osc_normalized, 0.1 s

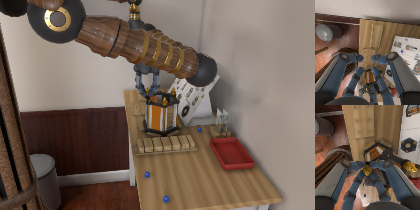R 571 77 180, 1 0 -100, 22 -97 0, 24, tips 0 -23 179, 22 1 179, 0 21 179, -22 -1 179. L 678 347 300, 0 -1 -100, 92 40 0, 39, tips 0 29 179, 29 0 179, 0 -29 179, -29 0 178. Camera -122 -893 694, 55 71 -44, 80 -60 3

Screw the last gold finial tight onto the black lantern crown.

[0.001, 0.000, 0.003, -0.005, 0.006, 0.208, 0.67, 0.000, -0.013, 0.000, 0.015, -0.003, 0.000, 0.000, 0.015, 0.000, -0.010, 0.000, 0.000, 0.000, 0.000, 0.000, 0.000, 0.000, 0.000, 0.60, 0.000, 0.000, 0.000, 0.000, 0.000, 0.000, 0.000, 0.000, 0.000, 0.000, 0.000, 0.000]
